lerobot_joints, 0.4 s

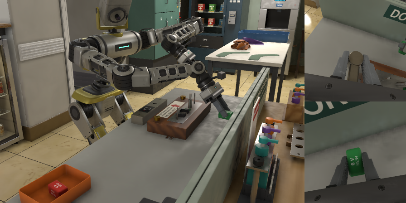R joints 76 8 -74 61 -138 67 49, 675 -26 64, 65 7 -76, 10 -100 0, 28. L joints 110 34 -104 126 -128 96 109, 475 139 166, 75 24 -61, 30 -95 0, 27. Torso joints 311. Base. Camera 1082 -1039 493, -57 75 -34, 79 61 0
{"right_j1.pos": 76.5, "right_j2.pos": 8.4, "right_j3.pos": -73.7, "right_j4.pos": 61.0, "right_j5.pos": -138.1, "right_j6.pos": 66.9, "right_j7.pos": 49.0, "right_grip.pos": 26, "left_j1.pos": 109.6, "left_j2.pos": 34.0, "left_j3.pos": -103.7, "left_j4.pos": 126.3, "left_j5.pos": -127.8, "left_j6.pos": 95.7, "left_j7.pos": 109.1, "left_grip.pos": 25, "t1.pos": 311.5, "forward.pos": 0.0, "left.pos": 0.0, "turn_left.pos": 0.0}

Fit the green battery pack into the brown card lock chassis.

{"right_j1.pos": 78.3, "right_j2.pos": 16.1, "right_j3.pos": -69.6, "right_j4.pos": 68.8, "right_j5.pos": -124.5, "right_j6.pos": 66.5, "right_j7.pos": 29.4, "right_grip.pos": 0, "left_j1.pos": 109.6, "left_j2.pos": 34.0, "left_j3.pos": -103.6, "left_j4.pos": 126.4, "left_j5.pos": -127.7, "left_j6.pos": 95.8, "left_j7.pos": 109.1, "left_grip.pos": 0, "t1.pos": 311.5, "forward.pos": -0.2, "left.pos": 0.0, "turn_left.pos": 0.0}
